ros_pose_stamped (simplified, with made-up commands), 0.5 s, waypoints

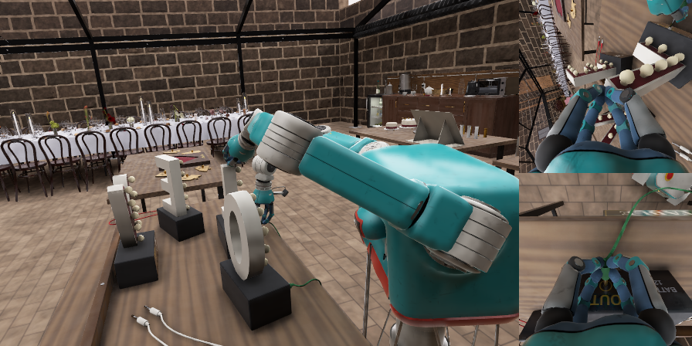R 450 -342 48, 12 6 -99, 37 92 10, 12, tips 0 -11 122, 11 0 121, 0 15 123, -14 0 123. L 517 -213 315, 55 -61 -57, -79 -17 -58, 0, tips 0 5 124, 6 0 124, 0 -6 124, -5 0 123. Base. Camera 305 766 546, 12 -96 -27, -99 -10 -8
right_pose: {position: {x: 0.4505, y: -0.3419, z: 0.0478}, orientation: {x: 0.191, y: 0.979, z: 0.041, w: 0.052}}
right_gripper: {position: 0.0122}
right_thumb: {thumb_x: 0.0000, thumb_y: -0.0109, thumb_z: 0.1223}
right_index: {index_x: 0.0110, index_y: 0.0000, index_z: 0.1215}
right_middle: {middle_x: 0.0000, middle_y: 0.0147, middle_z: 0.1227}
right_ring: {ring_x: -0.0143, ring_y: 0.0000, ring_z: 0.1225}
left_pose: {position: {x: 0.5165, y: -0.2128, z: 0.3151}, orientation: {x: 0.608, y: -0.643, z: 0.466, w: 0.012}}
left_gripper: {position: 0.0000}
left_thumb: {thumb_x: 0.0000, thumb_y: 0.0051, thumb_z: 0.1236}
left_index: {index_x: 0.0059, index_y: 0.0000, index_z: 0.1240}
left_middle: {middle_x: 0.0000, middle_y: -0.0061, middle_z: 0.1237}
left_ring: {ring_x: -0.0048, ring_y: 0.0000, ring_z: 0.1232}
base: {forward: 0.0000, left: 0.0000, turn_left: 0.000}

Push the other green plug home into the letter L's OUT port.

right_pose: {position: {x: 0.4576, y: -0.3388, z: 0.0482}, orientation: {x: 0.191, y: 0.979, z: 0.042, w: 0.052}}
right_gripper: {position: 0.0000}
right_thumb: {thumb_x: 0.0000, thumb_y: -0.0009, thumb_z: 0.1170}
right_index: {index_x: -0.0029, index_y: 0.0000, index_z: 0.1135}
right_middle: {middle_x: 0.0000, middle_y: -0.0024, middle_z: 0.1136}
right_ring: {ring_x: 0.0025, ring_y: 0.0000, ring_z: 0.1135}
left_pose: {position: {x: 0.5159, y: -0.2142, z: 0.3015}, orientation: {x: 0.612, y: -0.644, z: 0.458, w: 0.014}}
left_thumb: {thumb_x: 0.0000, thumb_y: -0.0131, thumb_z: 0.1115}
left_index: {index_x: -0.0211, index_y: 0.0000, index_z: 0.1039}
left_middle: {middle_x: 0.0000, middle_y: 0.0190, middle_z: 0.1047}
left_ring: {ring_x: 0.0193, ring_y: 0.0000, ring_z: 0.1057}
